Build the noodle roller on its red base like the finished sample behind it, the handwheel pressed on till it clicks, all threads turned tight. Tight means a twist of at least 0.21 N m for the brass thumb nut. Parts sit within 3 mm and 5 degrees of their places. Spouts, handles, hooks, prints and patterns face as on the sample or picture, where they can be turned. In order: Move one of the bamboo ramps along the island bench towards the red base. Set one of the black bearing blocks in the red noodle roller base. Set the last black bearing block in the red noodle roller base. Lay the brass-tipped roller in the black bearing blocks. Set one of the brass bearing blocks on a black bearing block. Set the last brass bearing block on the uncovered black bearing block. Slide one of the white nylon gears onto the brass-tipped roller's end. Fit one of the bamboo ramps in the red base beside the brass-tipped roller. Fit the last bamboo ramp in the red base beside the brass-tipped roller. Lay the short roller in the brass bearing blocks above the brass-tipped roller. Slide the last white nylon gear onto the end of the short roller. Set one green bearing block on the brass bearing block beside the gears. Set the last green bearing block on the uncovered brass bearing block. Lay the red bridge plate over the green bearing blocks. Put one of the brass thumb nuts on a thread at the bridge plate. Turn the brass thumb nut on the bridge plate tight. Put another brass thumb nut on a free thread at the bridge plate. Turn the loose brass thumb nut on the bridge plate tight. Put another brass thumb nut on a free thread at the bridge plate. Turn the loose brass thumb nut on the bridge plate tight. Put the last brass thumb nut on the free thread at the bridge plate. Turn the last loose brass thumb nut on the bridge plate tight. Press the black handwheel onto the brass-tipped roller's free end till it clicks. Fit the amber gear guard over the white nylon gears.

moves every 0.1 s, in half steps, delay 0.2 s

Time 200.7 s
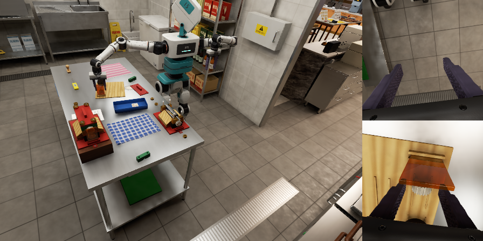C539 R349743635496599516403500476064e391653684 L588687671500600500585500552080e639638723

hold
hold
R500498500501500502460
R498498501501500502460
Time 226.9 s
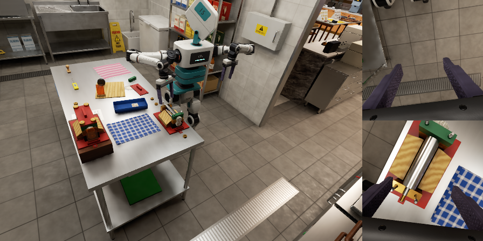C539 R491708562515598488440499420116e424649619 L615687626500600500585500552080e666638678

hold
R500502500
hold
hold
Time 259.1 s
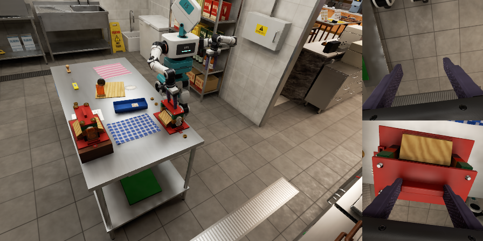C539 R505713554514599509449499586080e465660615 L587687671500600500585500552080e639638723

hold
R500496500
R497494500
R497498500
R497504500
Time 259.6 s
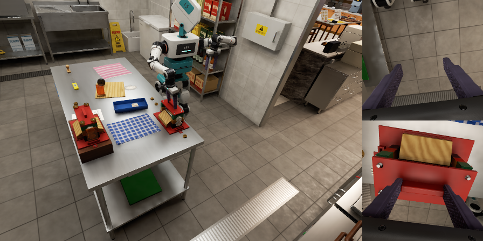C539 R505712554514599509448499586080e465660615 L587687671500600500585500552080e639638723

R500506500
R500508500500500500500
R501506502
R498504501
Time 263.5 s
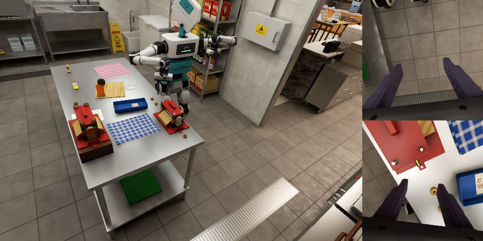C539 R483713589499600505400499492058e422661630 L587687671500600500585500552080e639638723

R468586555497448497500
R470584551497454497500
R475570541499462498500
R483552529499472498500
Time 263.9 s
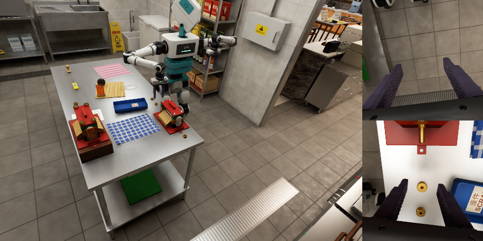C539 R476729600498600501410499457058e413663638 L587687671500600500585500552080e639638723

R492528515499486498500
R497508505
hold
R500500500
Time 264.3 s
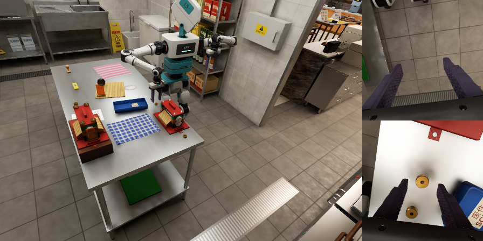C539 R472741607499600499422499438058e408662644 L587687671500600500585500552080e639638723

R500504500
R502520499
R502536499502500499500
R502540499
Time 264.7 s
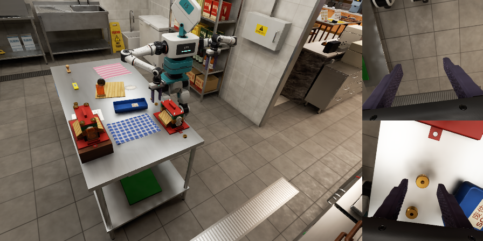C539 R472743607499600499421499438058e408663643 L587687671500600500585500552080e639638723

R500532497
R500518500
R500506500
hold
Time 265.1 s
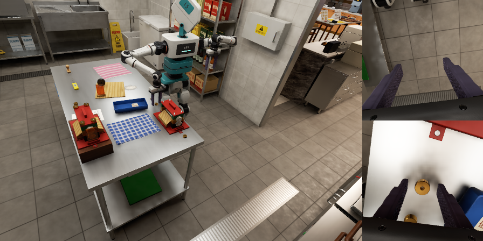C539 R472750606500600500421500438058e409664642 L587687671500600500585500552080e639638723

R498500501500500500460
R500500500500500500460
R500500500500500500460
R500500500500500500460
R500500500500500500468
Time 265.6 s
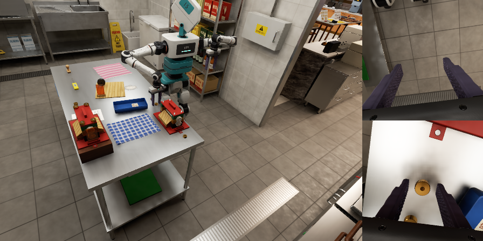C539 R472750607500600500421500438032e409664642 L587687671500600500585500552080e639638723

hold
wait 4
R502472496500498500500
R505442490500492500500
R510420475500478500500
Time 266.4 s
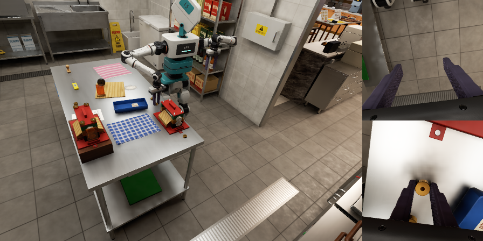C539 R472749607500600500421500438029e409664642 L587687671500600500585500552080e639638723

R514408461500466500500
R518404454500460500500
R520406450500456500500
R524410442500452500500
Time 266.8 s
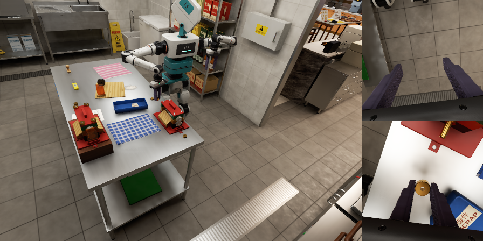C539 R475731600500600500435500424029e410663641 L587687671500600500585500552080e639638723

R524416436500446500500
R527432431498440501500e560488453
R530448428498436501500e562484456
R529468427498434501500e563488460
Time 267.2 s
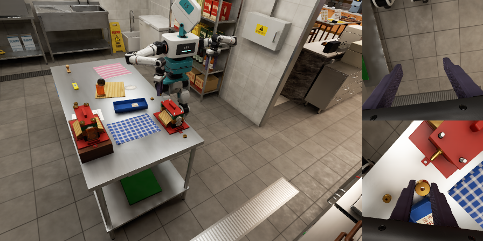C539 R481710585500600501474501403029e423661629 L587687671500600500585500552080e639638723

R526486429497436500500e559490464
R521506442497450500500
R515520460497466500500
R507518481497482500500
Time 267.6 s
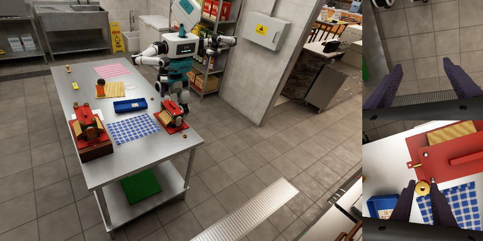C539 R487706571500600501519501402029e436659622 L587687671500600500585500552080e639638723

R500508494
R499502498500500500500
R500500500
hold
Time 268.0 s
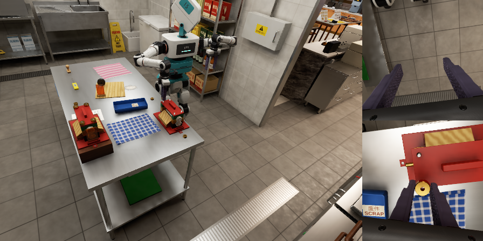C539 R487708568500600500527500404029e438660621 L587687671500600500585500552080e639638723

hold
R500504500
R500508500
R500512500
R500512500
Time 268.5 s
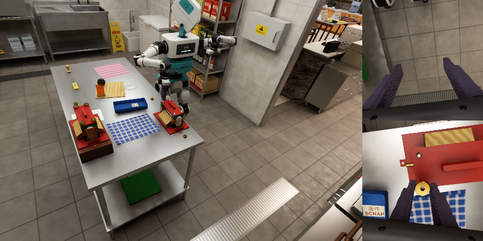C539 R488709568500600500527500404029e438660621 L587687671500600500585500552080e639638723

R500512500
R500510500
R500510500
R500512500
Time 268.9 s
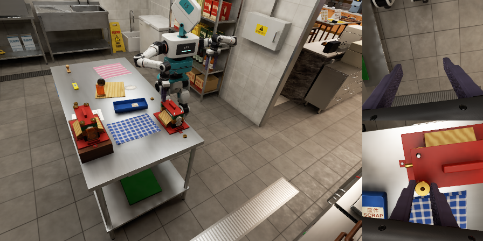C539 R488712568500600500527500404029e438661621 L587687671500600500585500552080e639638723

R500510500
R500506500
hold
hold
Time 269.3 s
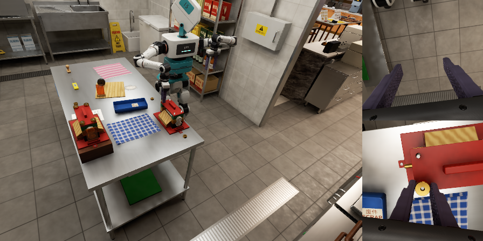C539 R487714568500600500527500404029e437662622 L587687671500600500585500552080e639638723

R500500500500548500506
R500500500500598500500
R500500500498614501500
R501500502498616501500
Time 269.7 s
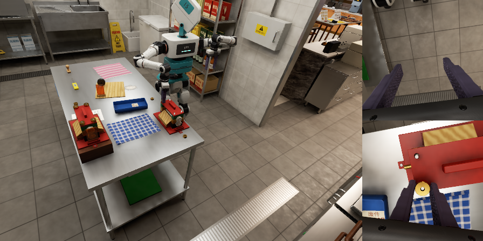C539 R487714568500600500502500400029e437662622 L587687671500600500585500552080e639638723

R501500502499618498500
R501502502499616498510
R501502502500616500500
R500500500500608500500
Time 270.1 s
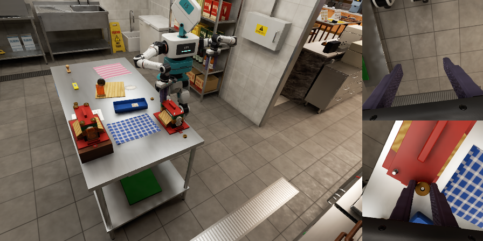C539 R488714568500600500424500435038e437663622 L587687671500600500585500552080e639638723

R499500498500568500500
R499500498500524500500
R500500500500504500492
hold
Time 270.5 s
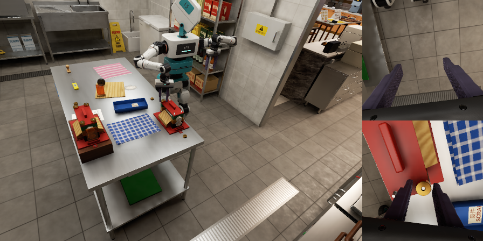C539 R488714568500600500400500493039e438663621 L587687671500600500585500552080e639638723

hold
hold
hold
hold
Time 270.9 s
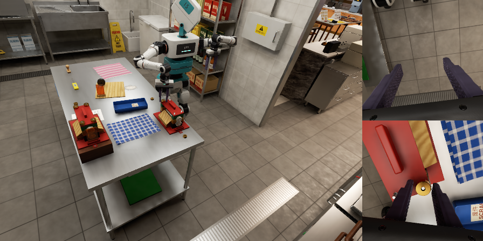C539 R487714568500600500400500493031e438663622 L587687671500600500585500552080e639638723

R498500480500498500500
R497500463500496500500
R505500472
R512500495500498500500
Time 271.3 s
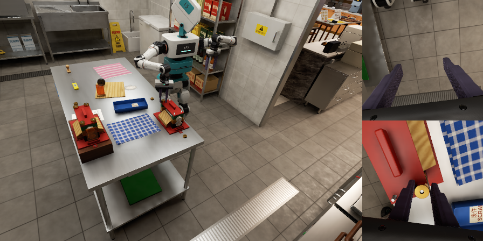C539 R487714564500600500400500492031e441663620 L587687671500600500585500552080e639638723

R511500528497496500500
R502500551497496500500
R498500558502496499500
R493500543502496499500
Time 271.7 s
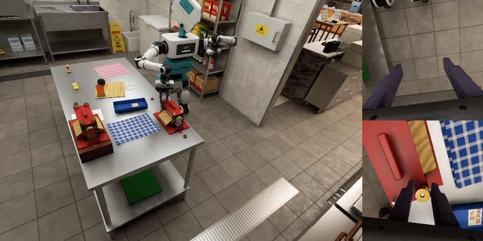C539 R488715568499600499401499490032e437664622 L587687671500600500586500552080e639638723

R492500509502496499500
R490500474
R499500450502496499500
R506500444
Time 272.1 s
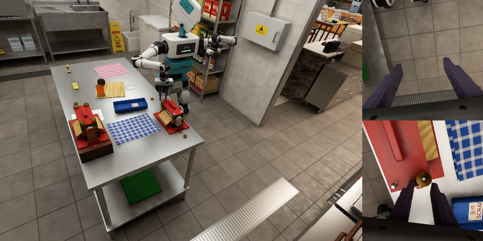C539 R487714570500600500401500487032e435664623 L587687671500600500585500552080e639638723

R509500462500498503500
R513500494498496501500
R508500527e480498507
R500500551498498501500e456496517
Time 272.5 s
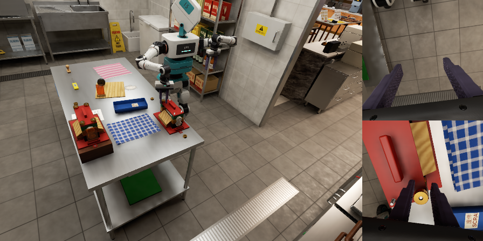C539 R489714563500600500401500484031e442663620 L587687671500600500585500552080e639638723

R494500556502496499500e458504519
R490500543502496499500e466506516
R488500508502496499500e488500505
R492502473e513498494
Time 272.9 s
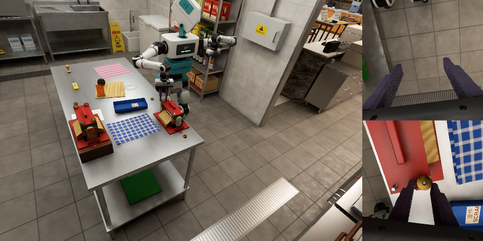C539 R487714573500600499402499482031e433663623 L587687671500600500585500552080e639638723

R503500452502498499500e534494484
R509500444498498501500
R511500464498498501500
R515500492498496501500
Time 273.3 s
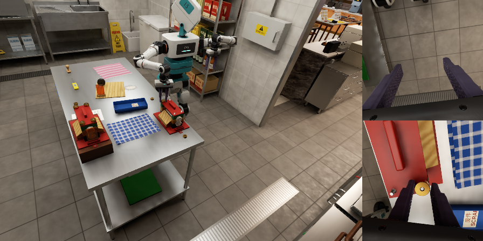C539 R488715565500600500402500479031e440662621 L588688671500600500585500552080e639638723

R508500527498496501500
R497500551500496500500
R491500556
R489500542502496499500
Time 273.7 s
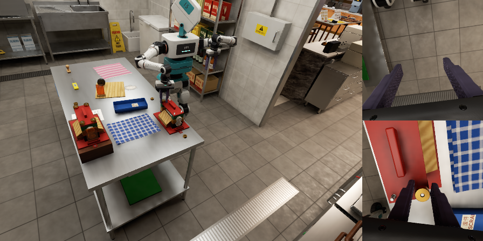C539 R488715568499600499403499477032e437663622 L587687671500600500586500552080e638638723

R488500508
R492500473500498500500
R505500451500496500500
R512500444
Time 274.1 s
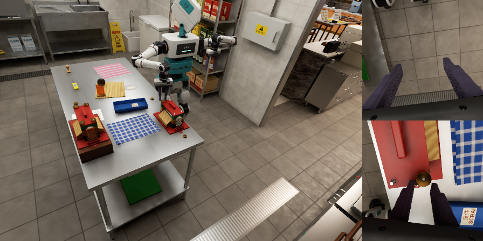C539 R486715570500600500403500474032e434663623 L587687671500600500585500552080e639638723

R514500464500498500500
R516500494500496500500
R505500527
R493500549498498501500
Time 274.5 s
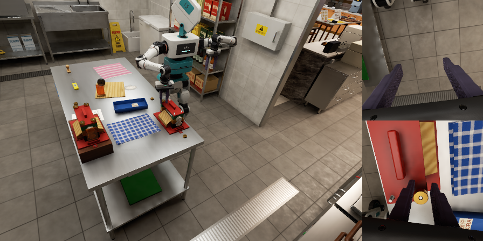C539 R489715563500600500404500472031e442662620 L587687671500600500585500552080e639638723

R487500554500496500500
R486500542502496499500
R488500508502496499500
R493500471502496499500
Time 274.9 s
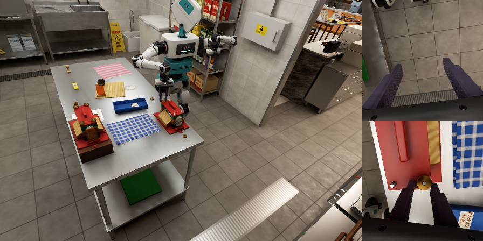C539 R486715573499600499405499469031e433663624 L587687671500600500585500552080e639638723

R507500451
R515500444498498501500
R516500464498498501500
R513502494498498501500
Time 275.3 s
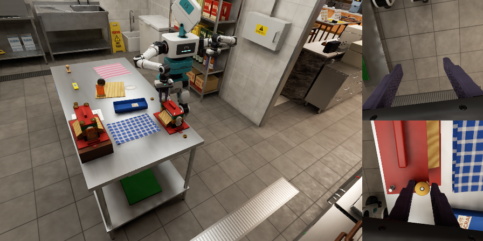C539 R488715565500600500406500466032e440663620 L588687671500600500585500552080e639638723

R504500529498496501500
R491500548
R496500541502498499500
hold
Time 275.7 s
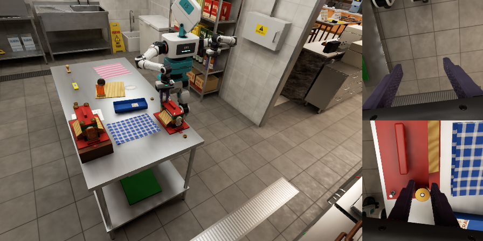C539 R488715568499600499406499465032e437663622 L587687671500600500586500552080e638638723

hold
hold
R498498515500498497500
R487498525500496497500
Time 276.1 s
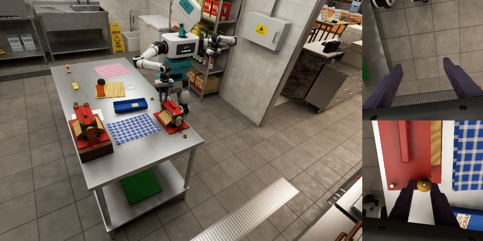C539 R487715570499600500406499465032e436663622 L587687671500600500585500552080e639638723

R488498505502496499500
R496500471500496500500
R513502451500496500500
R519502446500498500500
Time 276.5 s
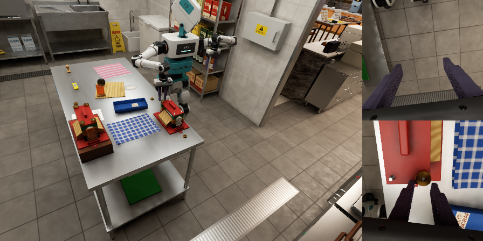C539 R486715570500600500408500461032e435663623 L587687671500600500585500552080e639638723

R518502466498498501500
R514502495498498501500
R504500529497496500500
R487500549499496498500
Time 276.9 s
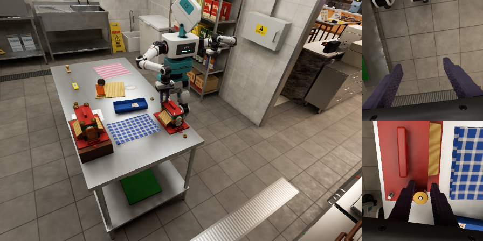C539 R489715563500600500408500460031e442663620 L587687671500600500585500552080e639638723

R480500553502496499500
R481498538
R488500505503496500500
R496502471
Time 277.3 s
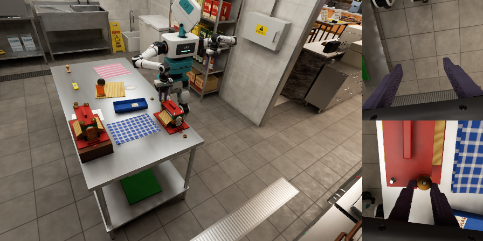C539 R486715572500600499410499457031e433664624 L587687671500600500585500552080e639638723

R514502453500496500500
R522500446498498501500
R521500466498498501500
R513500497
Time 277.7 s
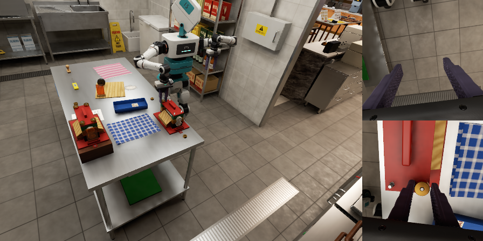C539 R489715565500600500411500454031e441663620 L588687671500600500585500552080e639638723

R500500530497498500500
R484500549499496498500
R477500550502496499500
R478500535503496500500
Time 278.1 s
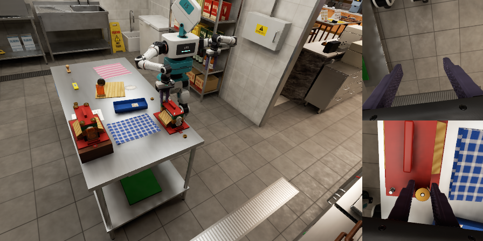C539 R488715567500600499412499453032e440663621 L587687671500600500585500552080e639638723

R487500503
R499500472502496499500
R518500454
R526500448498498501500
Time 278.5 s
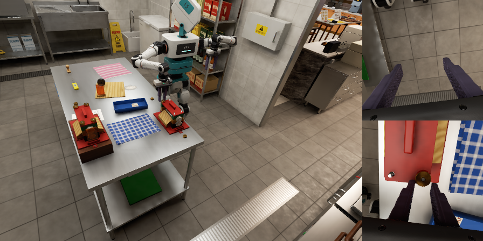C539 R485715571500600500413500451032e433664624 L587687671500600500585500552080e639638723

R522500467
R513500497498498501500
R498500528498496501500
R480500547
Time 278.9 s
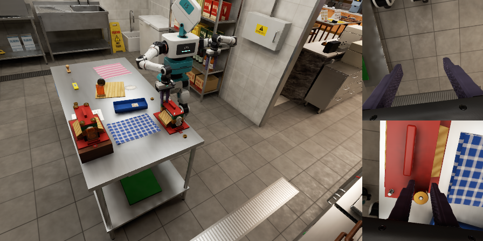C539 R490715564500600500414500448031e442663620 L587687671500600500585500552080e639638723

R473500548500496497500
R477500534
R487500501503496500500
R502500472501496502500
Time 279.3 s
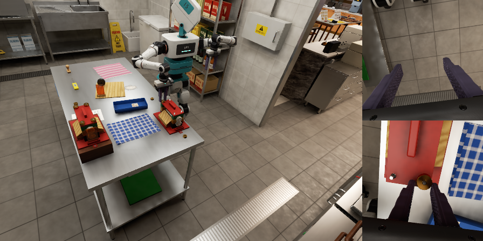C539 R485715572500600499416500446031e432664624 L587687671500600500585500552080e639638723

R523500456500496500500
R530500449
R523500469498498501500
R514500498
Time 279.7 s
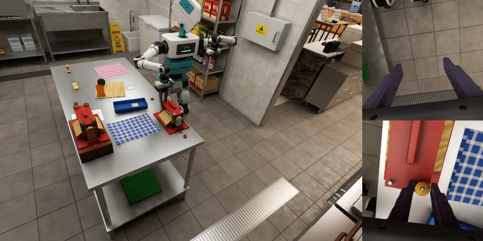C539 R489715565500600500417501444031e441664620 L587687671500600500585500552080e639638723

R495500528498498501500
R476500545499496498500e446498521
R470500548502496499500
R471500536503496500500
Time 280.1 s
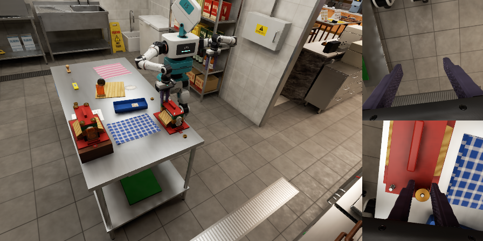C539 R489716566499600499418499442032e440664620 L587687671500600500585500552080e639638723

R487500503
R505502472503498500500
R524502458500496500500
R533500450497498500500
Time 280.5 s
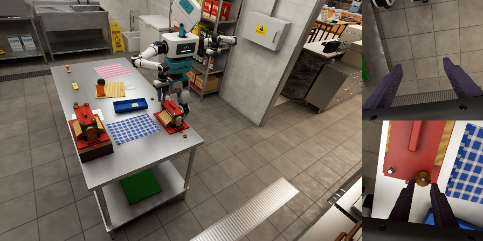C539 R485715570500600501421501439032e435663623 L587687671500600500585500552080e639638723

R521500463
hold
hold
hold
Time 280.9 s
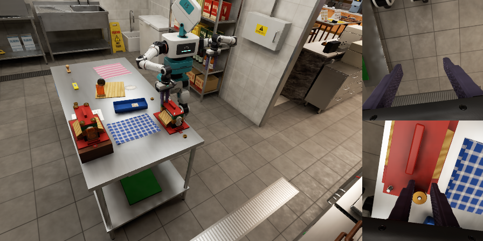C539 R490716563500600500421500438031e442663620 L587687671500600500585500552080e639638723

R500500500
hold
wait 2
R507500505500498500500
R509500513
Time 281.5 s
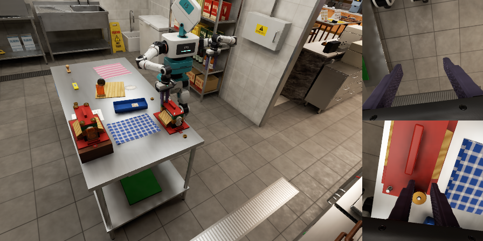C539 R490715563500600500421500439031e442663620 L587687671500600500585500552080e639638723

R494500529500496500500
R475500544
R466502546503496500500
R468500533
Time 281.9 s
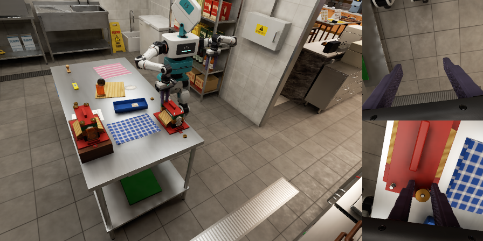C539 R489715566500600498423499437032e440663621 L587688671500600500585500552080e639638723

R486500502503496500500
R504500475
R519500476
R521500479497500500468
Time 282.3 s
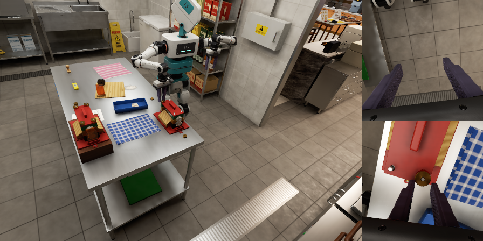C539 R484716570500600501425501434032e434664623 L587687671500600500585500552080e639638723

R512502489
R504500499
hold
hold
